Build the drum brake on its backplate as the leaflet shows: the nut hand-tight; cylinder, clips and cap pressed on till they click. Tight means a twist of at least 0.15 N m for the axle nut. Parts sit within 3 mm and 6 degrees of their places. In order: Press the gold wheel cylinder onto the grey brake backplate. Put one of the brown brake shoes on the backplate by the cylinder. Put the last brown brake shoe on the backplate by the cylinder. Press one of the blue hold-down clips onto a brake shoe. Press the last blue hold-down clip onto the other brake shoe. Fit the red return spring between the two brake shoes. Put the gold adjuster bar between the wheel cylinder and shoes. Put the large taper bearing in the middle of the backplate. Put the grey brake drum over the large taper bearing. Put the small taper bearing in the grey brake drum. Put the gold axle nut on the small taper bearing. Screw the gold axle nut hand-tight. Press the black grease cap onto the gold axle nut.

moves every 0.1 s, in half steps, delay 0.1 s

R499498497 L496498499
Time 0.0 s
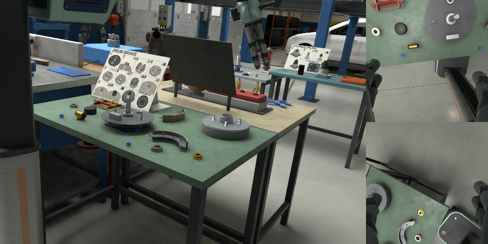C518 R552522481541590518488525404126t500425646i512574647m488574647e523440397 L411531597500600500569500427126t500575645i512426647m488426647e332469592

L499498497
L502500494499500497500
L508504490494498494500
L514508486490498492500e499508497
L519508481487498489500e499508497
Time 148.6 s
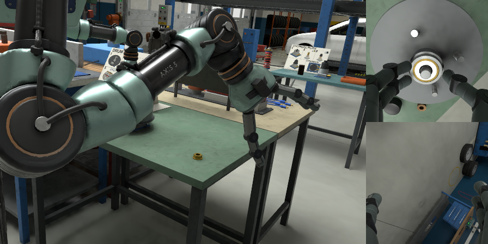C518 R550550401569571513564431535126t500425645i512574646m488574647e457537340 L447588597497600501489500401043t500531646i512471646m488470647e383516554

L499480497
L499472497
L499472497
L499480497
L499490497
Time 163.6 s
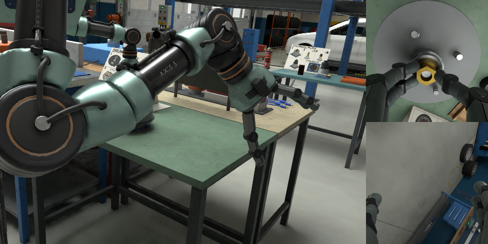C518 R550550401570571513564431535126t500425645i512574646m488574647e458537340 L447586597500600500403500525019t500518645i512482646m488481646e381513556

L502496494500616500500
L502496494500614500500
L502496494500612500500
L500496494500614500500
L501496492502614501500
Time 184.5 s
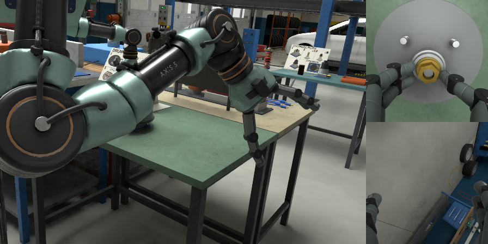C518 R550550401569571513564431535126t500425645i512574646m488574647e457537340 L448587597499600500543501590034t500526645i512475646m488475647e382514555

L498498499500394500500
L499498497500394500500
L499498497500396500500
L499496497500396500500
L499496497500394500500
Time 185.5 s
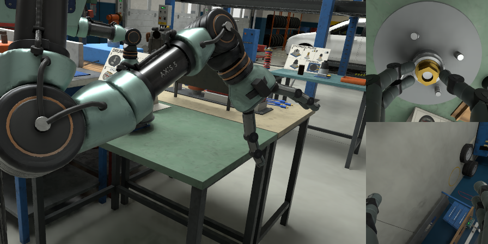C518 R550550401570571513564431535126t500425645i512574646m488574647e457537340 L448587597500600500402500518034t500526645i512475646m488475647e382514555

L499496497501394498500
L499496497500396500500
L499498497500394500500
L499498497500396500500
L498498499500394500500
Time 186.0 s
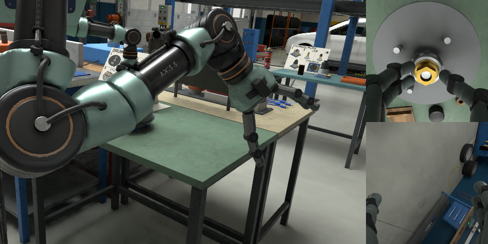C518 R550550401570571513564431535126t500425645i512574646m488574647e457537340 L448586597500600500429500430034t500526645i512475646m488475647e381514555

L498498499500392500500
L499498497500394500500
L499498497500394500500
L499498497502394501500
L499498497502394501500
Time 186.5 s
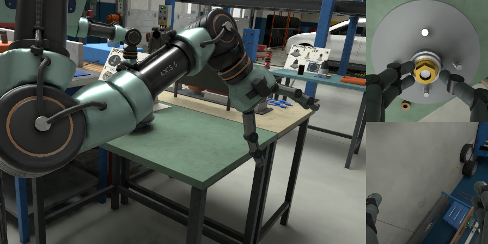C518 R550550401570571513564431535126t500425645i512574646m488574647e457537340 L448587597500600500516500401034t500526645i512475646m488475647e382514555

L499496497501394498500
L499498497501410498500
L498500499500434500500
L498500499500462500500
L499498497500482500500
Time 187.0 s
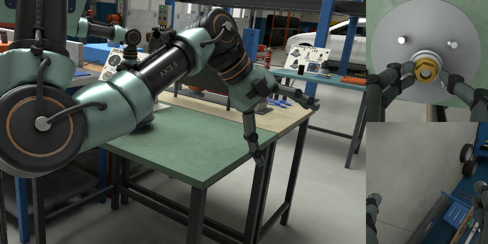C518 R550550401570571513564431535126t500425645i512574646m488574647e457537340 L448587597500600500587500451034t500526645i512475646m488475647e381514555

hold
hold
hold
Lt500496500i500504500m500505500
hold
Lt500496500i500504500m500505500
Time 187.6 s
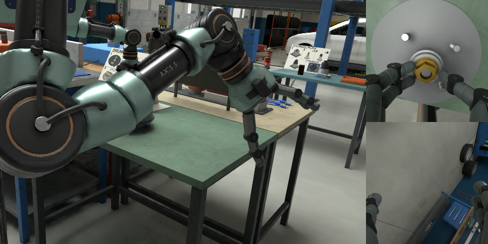C518 R550550401570571513564431535126t500425645i512574646m488574647e457537340 L448587597500600500592500462031t500524645i512477646m488477647e381514555

Lt500496500i500504500m500505500
Lt500496500i500499500m500505500
Lt500496500i500499500m500505500
Lt500495499i500505499m500504499
Lt500485494i500514496m500512495
Lt500483492i500516495m500514494
Lt500481491i500516494m500516493
L498496499500524500500t500480490i500516494m500516493
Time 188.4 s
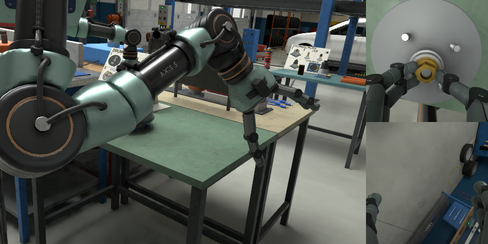C518 R550550401569571513564431535126t500425645i512574646m488574647e457537340 L448587597500600500592500462021t500519645i512480646m488482646e381514555

L498496499500566500500t500480491
L501496498500596500500
L501496498501608498500
L501496498501608498500t500479490i500517494m500518493
L501496498501610498500t500476488i500519493m500520491
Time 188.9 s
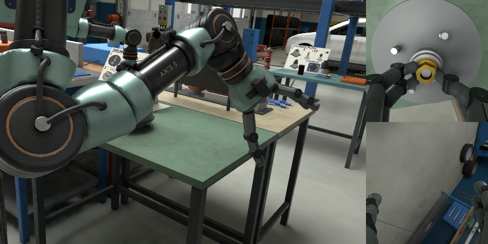C518 R550550401570571513564431535126t500425645i512574646m488574647e457537340 L447587597499600500555500416020t500519645i512480646m488482646e382514555

L501496498500610500500t500473486i500521492m500522490
L503496497500612500500t500472485i500522491m500524489
L503496497498610499500
L504496495498610499500
L504496495498610499500
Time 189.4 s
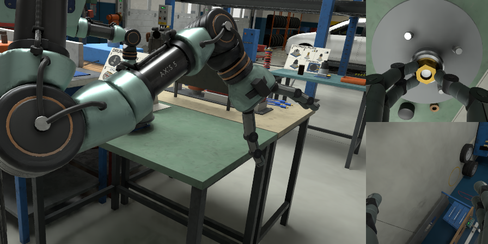C518 R550550401570571513564431535126t500425645i512574646m488574647e458537340 L447587597500600501459500409020t500518644i512481646m488482646e381514555

L502496494498608499500
L503496492498610499500
L503496492498608499500
L503496492498610499500
L501494490499608502500
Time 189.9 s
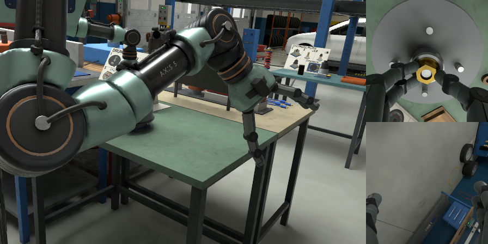C518 R550550401570571513564431535126t500425645i512574646m488574647e457537340 L447587598500600500401500485020t500518644i512481646m488482646e381513555

L501494490499610502500
L501496490497608501500
L500494489498610499500
L500494489500610500500
L499494491499610502500
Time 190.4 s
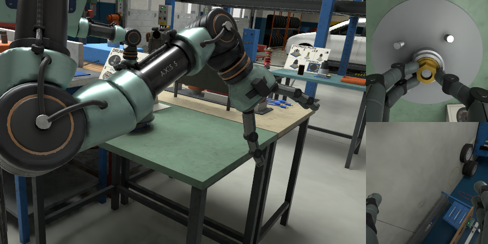C518 R550550401569571513564431535126t500425645i512574646m488574647e458537340 L448587598501600500433501574020t500519644i512481646m488483646e381514555

L497494490499608502500
L497494490500608500500
L496494492500608500500
L496494492500608500500
L496494492502610501500
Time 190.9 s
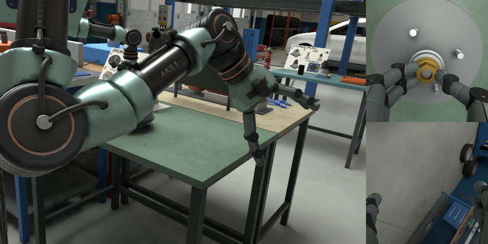C518 R550550401569571513564431535126t500425645i512574646m488574647e457537340 L448587598500600499516501599020t500519644i512481646m488483646e382514555

L496494494502588501500
L496494494500544500500
L496494494500510500500
hold
hold
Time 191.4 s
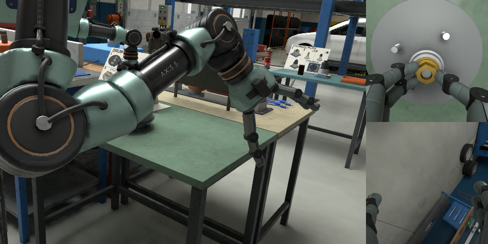C518 R550550401569571513564431535126t500425645i512574646m488574647e457537340 L448587597500600500575501566020t500519644i512481646m488483646e382514555

Lt500485494i500511496m500512495
Lt500499500i500501500m500501500
Lt500501500i500499500m500498500
Lt500502500i500497500m500497500
L497496497t500502499i500496500m500495500
Lt500502499i500496500
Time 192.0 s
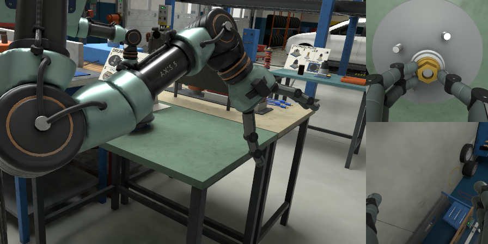C518 R550550401570571513564431535126t500425645i512574646m488574647e457537340 L448587597500600500575500566026t500523645i512479646m488481646e382514555

Li500498500
hold
L499498497500478500500
L499498497500436500500m500498500
L498498499500404500500t500501501i500499500
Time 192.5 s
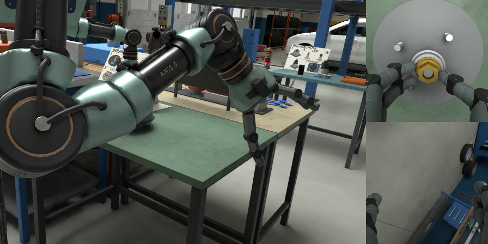C518 R550550401569571513564431535126t500425645i512574646m488574647e457537340 L448587597500600500566501575030t500524644i512476646m488478646e382514555

L498496499500398500500m500498500
L499496497500396500500
L499498497502394501500
L499498497502394501500
L499498497500394500500
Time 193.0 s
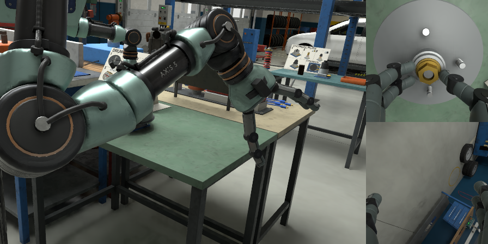C518 R550550401570571513564431535126t500425645i512574646m488574647e457537340 L448587597500600500488500599033t500526645i512475646m488476646e382514555

L499498497500396500500
L498498499500394500500
L499496497500394500500
L499496497500394500500
L499498497500396500500
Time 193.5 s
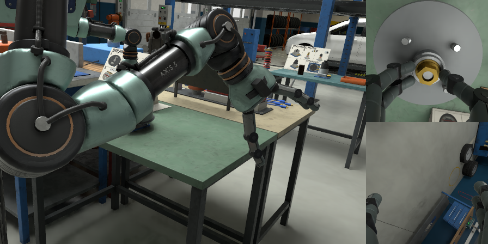C518 R550550401569571513564431535126t500425645i512574646m488574647e457537340 L448587597500600499407500537033t500526646i512475646m488475646e382514555

L498498499502396501500
L498498499502394501500
L499498497501396498500t500501500
L499498497501396498500
L499496497500394500500
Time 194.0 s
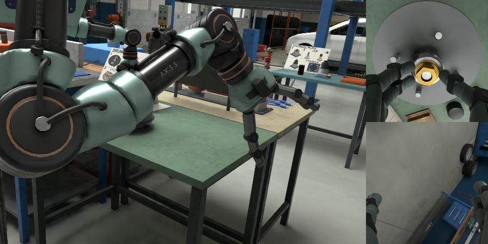C518 R550550401569571513564431535126t500425645i512574646m488574647e457537340 L448587597500600500411500454033t500526646i512475646m488475646e381514555

L499496497500396500500
L499498497500396500500
L498498499500394500500
L498498499500396500500
L499498497500396500500
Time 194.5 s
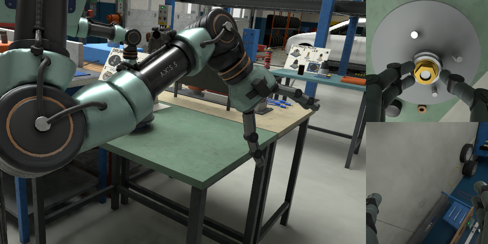C518 R550550401569571513564431535126t500425645i512574646m488574647e457537340 L448587597500600500497500400034t500527646i512475646m488475646e381514555

L499498497502394501500
L499498497502394501500
L499496497500396500500
L499498497500410500500
L498500499500434500500
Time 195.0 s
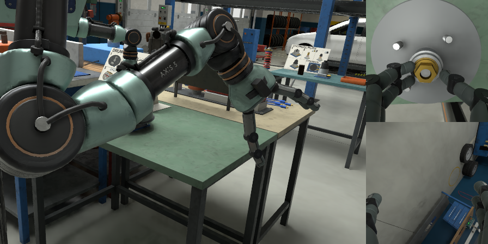C518 R550550401570571513564431535126t500425645i512574646m488574647e457537340 L448587597500600500580500440034t500527646i512475646m488475646e382514555

L499500497500462500500
L499498497501484498500
hold
L499498497500500500500
hold
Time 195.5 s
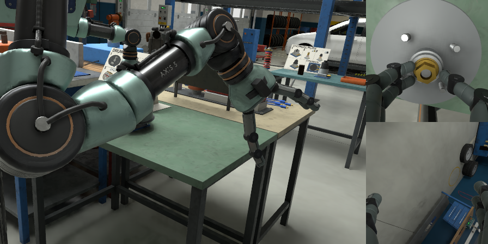C518 R550550401570571513564431535126t500425645i512574646m488574647e457537340 L448587597500600500592500461034t500527646i512475646m488475646e381514555

hold
Lt500495500i500504500m500505500
hold
Lt500495500i500504500
Lt500495500i500504500m500505500
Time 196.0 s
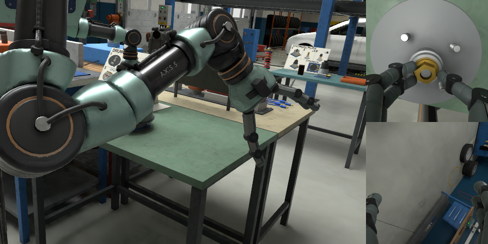C518 R550550401569571513564431535126t500425645i512574646m488574647e457537340 L448587597500600500592500461028t500523646i512478646m488478646e382514555

Lt500495500i500499500m500505500
Lt500499500i500499500
Lt500494498i500505499m500504499
Lt500483492i500515495m500512495
L498498499t500480491i500516495m500515494
Lt500480491i500515495m500516494
L499496497502524501500t500479491i500515495m500516494
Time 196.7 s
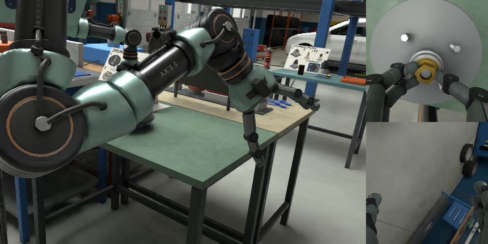C518 R550550401569571513564431535126t500425645i512574646m488574647e457537340 L448587597500600500592500461021t500519645i512480646m488482646e382514555

L499496497500566500500
L498496499500598500500m500516493
L498496499501608498500i500516494m500517493
L501496498501610498500
L501496498500608500500t500477489i500518493m500519492
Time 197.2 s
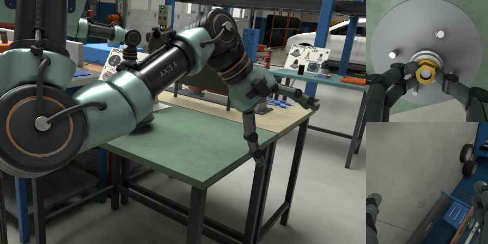C518 R550550401570571513564431535126t500425645i512574646m488574647e457537340 L447587597500600501545501411020t500518645i512480646m488482646e381514555

L501496498500610500500t500474487i500520492m500522491
L503496499498610499500t500471485i500523491m500524489
L503496497498610499500
L503496497498610499500i500522491
L504496495500610500500
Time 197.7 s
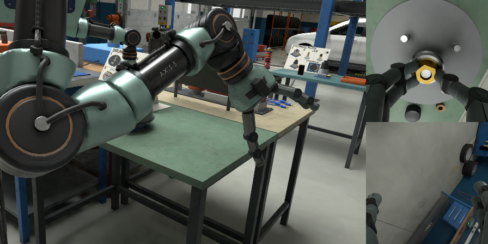C518 R550550401570571513564431535126t500425645i512574646m488574647e458537340 L447587597500600500449500414020t500518645i512480646m488482646e381514555

L502496494500610500500
L502496494498612499500
L503496492498610499500
L503494492498610499500
L503494492499610502500
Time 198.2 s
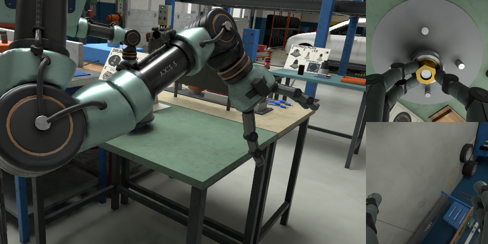C518 R550550401570571513564431535126t500425645i512574646m488574647e457537340 L447588598500600500401501486020t500518645i512481646m488482646e381514555

L501494490499608502500
L501494490500608500500
L501494490500610500500
L500494489499608502500
L499494491499610502500
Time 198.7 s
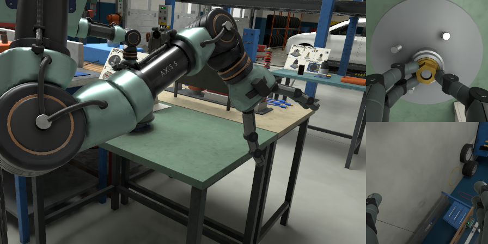C518 R550550401570571513564431535126t500425645i512574646m488574647e458537340 L448588598500600500443500582020t500519645i512481646m488482646e381514555

L499494491499610502500
L497494490500608500500
L497494490500608500500
L496494492500588500500
L499496491500544500500
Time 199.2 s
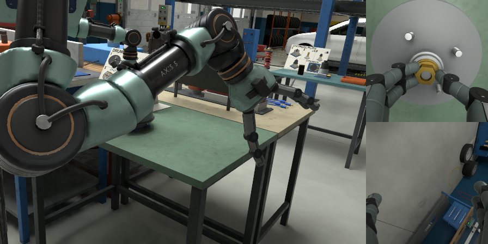C518 R550550401570571513564431535126t500425645i512574646m488574647e458537340 L447587598500600500536500593020t500519645i512482646m488481647e382514555

L506496489i500516493m500526488
Lt500470484i500513494
hold
Lt500484494i500507498m500514495
Lt500501500i500501500m500501500
Lt500502500i500499500m500499500
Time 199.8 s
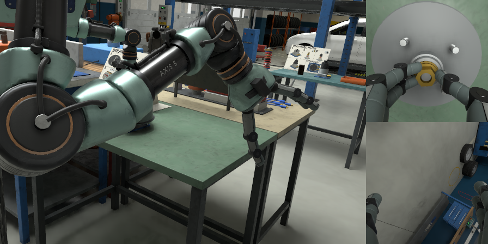C518 R550550401570571513564431535126t500425645i512574646m488574647e458537340 L447587598499600500545501589020t500520645i512485645m488481647e382514555

Lt500502500i500498500m500497500
Lt500502500i500497500m500495500
Lt500503499i500495500m500494500
Li500493501m500496500
hold
